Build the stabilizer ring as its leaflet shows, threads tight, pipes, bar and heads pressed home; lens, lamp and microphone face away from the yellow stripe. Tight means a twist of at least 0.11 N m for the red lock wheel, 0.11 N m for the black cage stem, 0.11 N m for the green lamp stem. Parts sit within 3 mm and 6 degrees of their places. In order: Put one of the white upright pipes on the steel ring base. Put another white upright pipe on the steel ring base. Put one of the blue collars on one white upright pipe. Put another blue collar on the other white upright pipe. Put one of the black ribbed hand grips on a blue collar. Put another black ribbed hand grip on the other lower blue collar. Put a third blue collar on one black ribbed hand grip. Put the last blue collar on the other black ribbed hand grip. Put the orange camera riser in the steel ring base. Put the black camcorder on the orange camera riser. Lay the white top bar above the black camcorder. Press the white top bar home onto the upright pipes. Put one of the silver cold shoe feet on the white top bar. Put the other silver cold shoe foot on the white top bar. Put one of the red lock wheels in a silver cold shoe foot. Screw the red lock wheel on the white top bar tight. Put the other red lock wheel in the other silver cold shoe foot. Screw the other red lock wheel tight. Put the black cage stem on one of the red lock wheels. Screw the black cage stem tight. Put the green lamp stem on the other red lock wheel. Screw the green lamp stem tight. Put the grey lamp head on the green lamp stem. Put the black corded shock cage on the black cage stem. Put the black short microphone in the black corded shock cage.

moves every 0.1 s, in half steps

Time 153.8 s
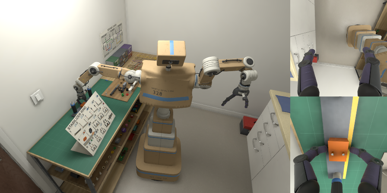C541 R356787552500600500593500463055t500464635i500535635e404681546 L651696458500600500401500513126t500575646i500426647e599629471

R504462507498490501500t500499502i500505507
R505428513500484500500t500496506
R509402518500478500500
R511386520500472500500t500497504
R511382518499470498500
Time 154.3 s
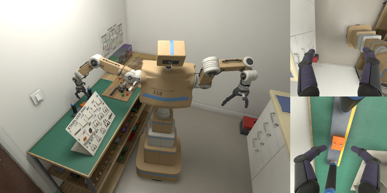C541 R357766556499600500598501481064t500460641i500541641e408665549 L651696458500600500401500513126t500575646i500426647e599629471

R509380518499470498500i500499500
R509382520499472498500
R509394518499474498500
R508412514499478498500
R505438511499484498500
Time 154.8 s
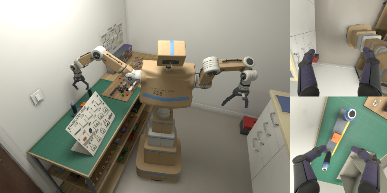C541 R359740559500600500600500503064t500460641i500540641e416648548 L651696458500600500401500513126t500575646i500426647e599629471

R504462509500492500500
R503482505
R503490503
hold
hold
R502498501
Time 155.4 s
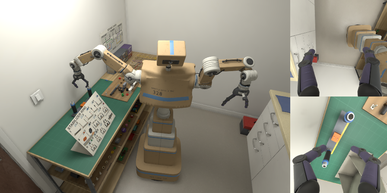C541 R359737560500600500600500506064t500460641i500540641e418646547 L651696458500600500401500513126t500575646i500426647e599629471

B500503494
B499509482
B498516468
B498522455
B498527444
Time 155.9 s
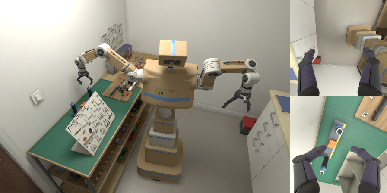C541 R368737575500600500600500497064t500460641i500540641e426645558 L651696449500600500402500521126t500575646i500426647e601629466

B497532434
B497536427
B497538423
R502498501500498500500 B497540419
B497539420
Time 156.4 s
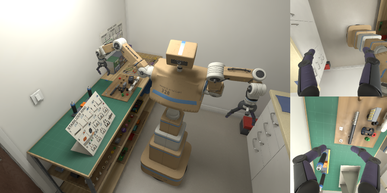C541 R400737613500600500597500474064t500460641i500540641e456646586 L646696426500600500410500543126t500575646i500426647e601629452

B497537424
B497534430
B498530438
B498526448
B498520459
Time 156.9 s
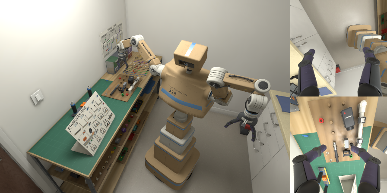C541 R446737646500600500587500450064t500460641i500540641e488646604 L634696400500600500424500565126t500575646i500426647e598629440

B498514472
B499506487
hold
hold
hold
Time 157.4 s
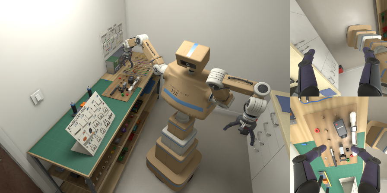C541 R456737652500600500584500446064t500460641i500540641e496646607 L631696396500600500428500569126t500575646i500426647e597629437

hold
R506494498
hold
hold
hold
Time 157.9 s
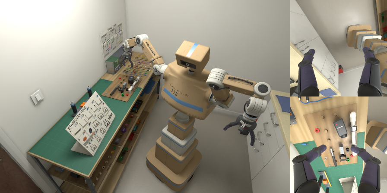C541 R456737651500600500584500446064t500460641i500540641e496646606 L631696396500600500428500569126t500575646i500426647e597629437

hold
hold
R507510502500494500500
R510530506500486500500
R515558511500476500500
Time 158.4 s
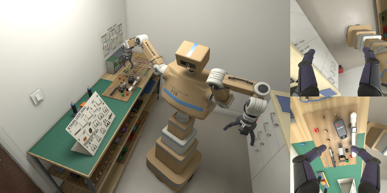C541 R457740652500600500586500450064t500460641i500540641e495647607 L631696396500600500428500569126t500575646i500426647e597629437

R520582513501466502500
R525596516501460502500
R525596516501460502500
R522586513501464502500
R517570508501472502500
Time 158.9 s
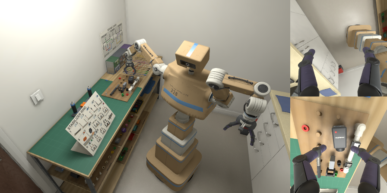C541 R462764656500600499598500480064t500460641i500540641e492661614 L631696396500600500428500569126t500575646i500426647e597629437

R512548505502484499500
R507528502502494499500
R502510501
hold
hold
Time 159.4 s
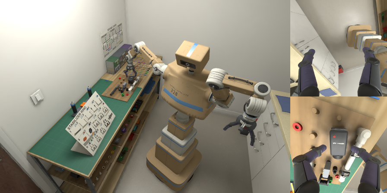C541 R463771656500600500599500487064t500460641i500540641e491666615 L631696396500600500428500569126t500575646i500426647e597629437

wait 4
R504496501
hold
hold
hold
R504490499
R506486498
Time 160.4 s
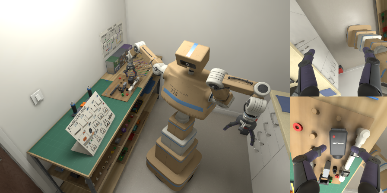C541 R463770656500600500599500487064t500460641i500540641e491666615 L631696396500600500428500569126t500575646i500426647e597629437

R506494498
R503506497
hold
hold
R502498501
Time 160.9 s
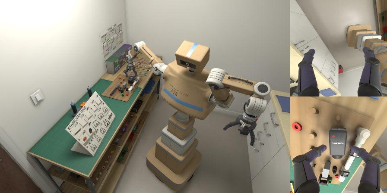C541 R463771656500600500599500487064t500460641i500540641e491666615 L631696396500600500428500569126t500575646i500426647e597629437

hold
hold
hold
R502510499
R501522498
R501530498
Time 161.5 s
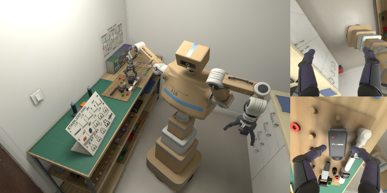C541 R463774656500600500599500487064t500460641i500540641e491668615 L631696396500600500428500569126t500575646i500426647e597629437

R502532499
R502526499
R502516499
hold
hold
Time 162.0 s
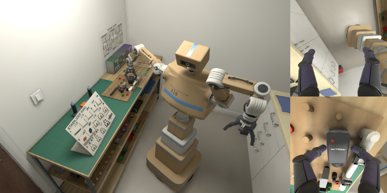C541 R463780656500600500599500487064t500460641i500540641e490673616 L631696396500600500428500569126t500575646i500426647e597629437

hold
Rt500504495i500495493
Rt500504494
Rt500504494i500496493
Ri500496494
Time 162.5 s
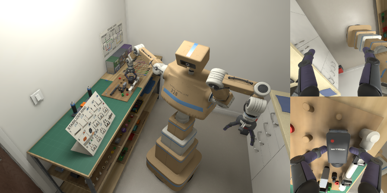C541 R463780656500600500599500487054t500464635i500534634e490673616 L631696396500600500428500569126t500575646i500426647e597629437

Ri500495496
Ri500495497
Rt500497505i500496499
Rt500500503i500498499
Rt500506501i500492498
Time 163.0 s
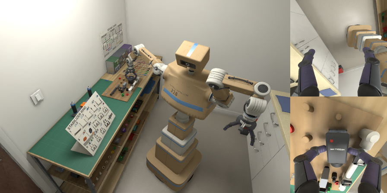C541 R463780656500600500599500487049t500463637i500529631e490673616 L631696396500600500428500569126t500575646i500426647e597629437

Rt500513496i500487495
Rt500513496i500486494
Rt500512495i500483493
Rt500513491
hold
Rt500513493i500484494
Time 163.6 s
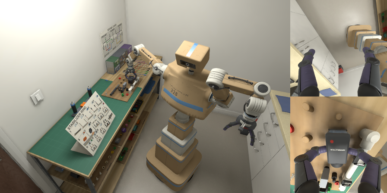C541 R463780656500600500599500487046t500466634i500528630e490673616 L631696396500600500428500569126t500575646i500426647e597629437

hold
hold
R502476499500502500500
R502450501500512500500
R504412501500542500500
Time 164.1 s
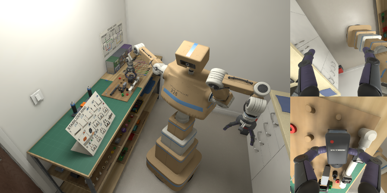C541 R463776656500600500599500484046t500465633i500528630e490669616 L631696396500600500428500569126t500575646i500426647e597629437

R504380499500574500500
R504364499500594500500
R502362499498602501500t500512496i500483493
R502372499498596501500
R502386499498586501500
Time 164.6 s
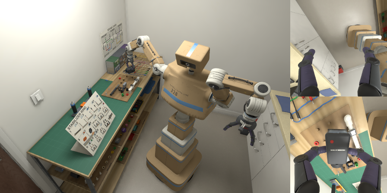C541 R463744656500600501560501420046t500465633i500528630e500649612 L631696396500600500428500569126t500575646i500426647e597629437

R502420499498560501500
R502448499498538501500
R502472501498518499500
R504488501499506498500
hold
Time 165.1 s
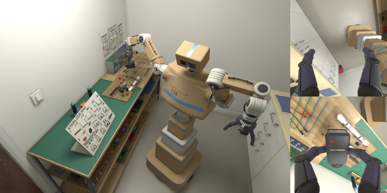C541 R463733656500600500532500405046t500465634i500528630e502645610 L631696396500600500428500569126t500575646i500426647e597629437

hold
hold
B505497506
B513492516
B523486527
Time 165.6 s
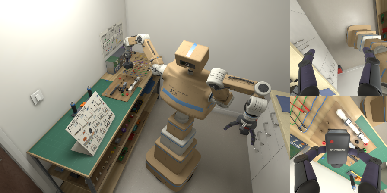C541 R456733652500600500534500406046t500465634i500528630e497645607 L632696397500600500426500567126t500575646i500426647e596629437

R495498495500500500500 B532482537
B541477547
B547474554
R501494498t500512497i500483492 B551472560
B552472560
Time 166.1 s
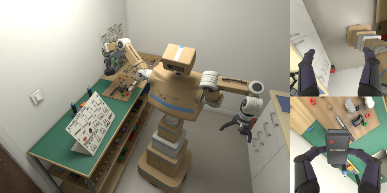C541 R408733616500600500551500414046t500465634i500528629e460645582 L627696398500600500415500552126t500575646i500426647e586629431

B551472559
B549473557
B544476551
B538479543
B530483535
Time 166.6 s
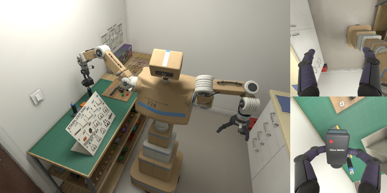C541 R371733576500600500565500424046t500464634i500527628e424644547 L624696397500600500407500537126t500575646i500426647e577629423

B519489523
B510494511
hold
hold
hold
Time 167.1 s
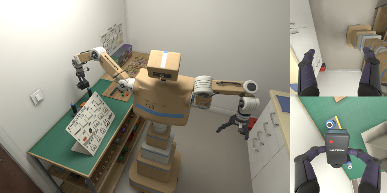C541 R363733565500600500568500427046t500464634i500527628e417644539 L623696398500600500406500533126t500575646i500426647e575629421

hold
hold
hold
hold
R501510496500516500500
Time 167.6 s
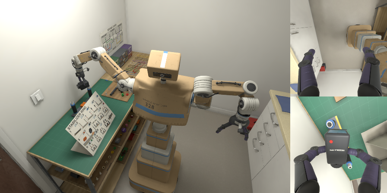C541 R363733565500600500567500426046t500464634i500527628e417645539 L623696398500600500406500533126t500575646i500426647e575629421

R495528487500534500500
R487558474500562500500
R483578465500584500500
R481592459501596502500
R481590459501598502500
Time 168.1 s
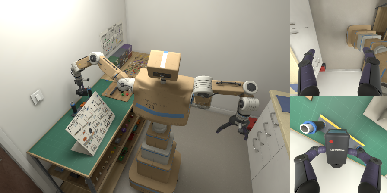C541 R359749558500600500517500401046t500464634i500527628e412655542 L623696398500600500406500533126t500575646i500426647e575629421

R484582463501590502500
R488568470501574502500
R495550481500546500500
R500532492500520500500
R502514499
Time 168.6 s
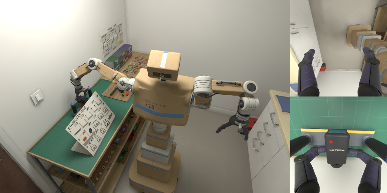C541 R355767551500600500463500407046t500464634i500527628e406668543 L623696398500600500406500533126t500575646i500426647e575629421

R502502501
hold
hold
hold
R501504502
R500512500501500502500
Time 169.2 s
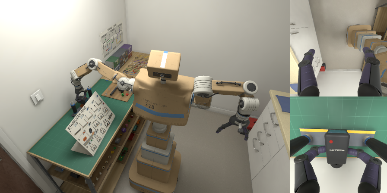C541 R355768551500600500463500407046t500464634i500527628e406669543 L623696398500600500406500533126t500575646i500426647e575629421

R500514500
R502512499
R502508501
R502506501
R502506501
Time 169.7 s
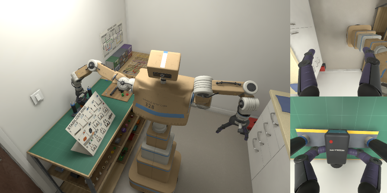C541 R355772551499600500463500407046t500464634i500527628e405672543 L623696398500600500406500533126t500575646i500426647e575629421

R502508501
hold
hold
hold
R504498501t500510498i500488495
Rt500503500i500495499
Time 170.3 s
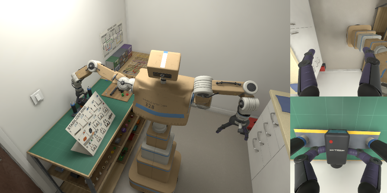C541 R355774551499600501463500407046t500464634i500527628e405673543 L623696398500600500406500533126t500575646i500426647e575629421

R502496501498500501500t500499501i500501500
Rt500496504i500503500
R502498499t500495506i500505503
Rt500492509i500511513
Rt500499504i500511513
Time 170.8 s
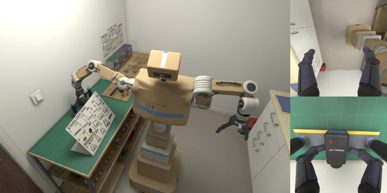C541 R355774551499600500463499407063t500456643i500536636e405673543 L623696398500600500406500533126t500575646i500426647e575629421

Rt500499501i500507509
Rt500502498
hold
Rt500503498
Rt500501499
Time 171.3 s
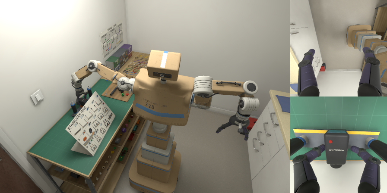C541 R355774551499600500463499407064t500459641i500540641e405673543 L623696398500600500406500533126t500575646i500426647e575629421

R502494501
R502478501500504500500
R502456501500510500500t500502497i500494492
R504424501500534500500t500509492i500488489
R504400501500556500500t500511489i500489490
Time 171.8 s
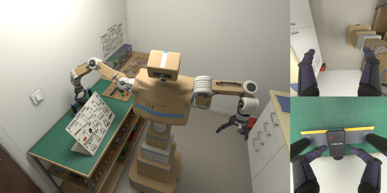C541 R355763551498600500449499414050t500465636i500531633e407668544 L623696398500600500406500533126t500575646i500426647e575629421

R502394501499566498500t500509492i500491495
R502408501499560498500i500498499
R502434499499542498500t500502499i500497500
R502458499498526499500t500503500
R502480501498512499500t500495504i500496499
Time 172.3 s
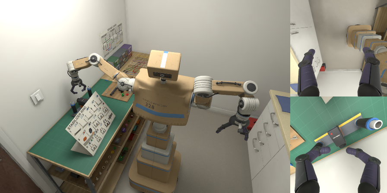C541 R355746551499600500419499441036t500473630i500526631e410660543 L623696397500600500406500533126t500575646i500426647e574629421

R505492503500504500500t500502500i500499500
R504496501
hold
Rt500502499
B497505495
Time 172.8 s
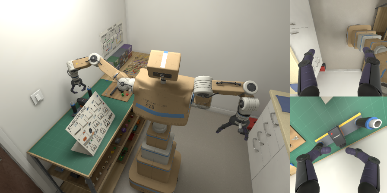C541 R355745551499600500419500441034t500474630i500525631e410659543 L623696397500600500406500533126t500575646i500426647e575629421

B491513485
B485522474
B479531465
B474539457
B470545450
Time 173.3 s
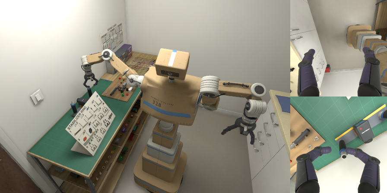C541 R382745576499600500413500451034t500474630i500525631e432659559 L630696392500600500410500544126t500575646i500426647e583629420

B468549445
B466552442
B466553442
B467551444
B470546449
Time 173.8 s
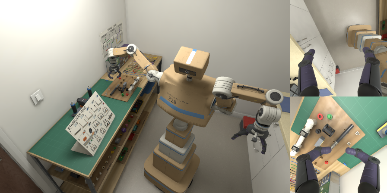C541 R433745610499600500405499469034t500474630i500525631e477659583 L639696381500600500421500561126t500575646i500426647e599629418

B473540455
B478532464
B484524473
B491514485
hold
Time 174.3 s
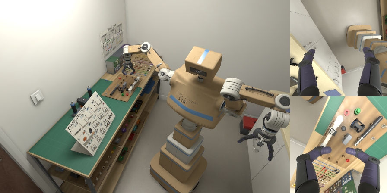C541 R460745623499600500402499479034t500474630i500525631e506660593 L643696375500600500427500568126t500575646i500426647e607629416

hold
hold
hold
hold
hold
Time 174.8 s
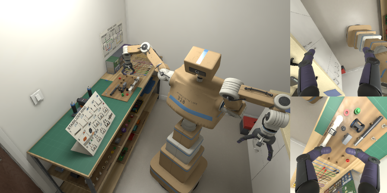C541 R459745623499600501402500479034t500474630i500525631e506659593 L642696374500600500427500568126t500575646i500426647e608629415

hold
hold
R512516507500512500500
R525538516500526500500
R541570529498544501500
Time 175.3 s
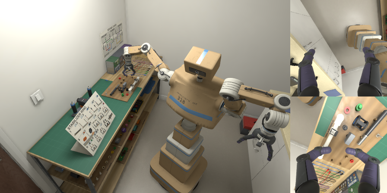C541 R462751625500600500400500491034t500474630i500525631e507662595 L642696374500600500427500568126t500575646i500426647e608629415

R552594540500560500500
R554598540500562500500
R546588534500554500500
R533566522500536500500
R515540511502516499500
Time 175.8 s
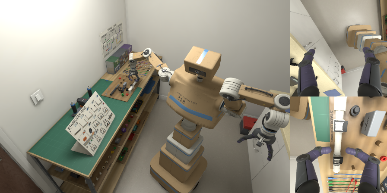C541 R473773633500600499406500534034t500474630i500525631e512677602 L642696374500600500427500568126t500575646i500426647e608629415

R505518503
hold
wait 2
R504496499
hold
hold
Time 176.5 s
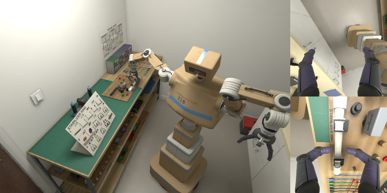C541 R473775634500600500406500534034t500474630i500525631e512679602 L642696374500600500427500568126t500575646i500426647e608629415

hold
R502510501
R502522501
R502530499
R502530499
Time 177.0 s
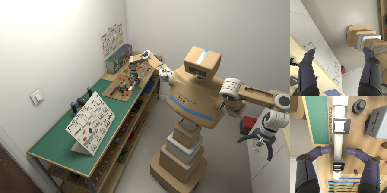C541 R473780634500600500406500534034t500474630i500525631e511682602 L642696374500600500427500568126t500575646i500426647e608629415

R502524499
R504514501
R504506499
hold
hold
R502496499t500505500i500495500
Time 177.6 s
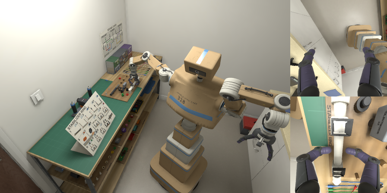C541 R473783634500600500406500534034t500474630i500525631e510684602 L642696374500600500427500568126t500575646i500426647e608629415

hold
Ri500495500
Rt500503500i500495500
Ri500495500
Rt500502500i500495500
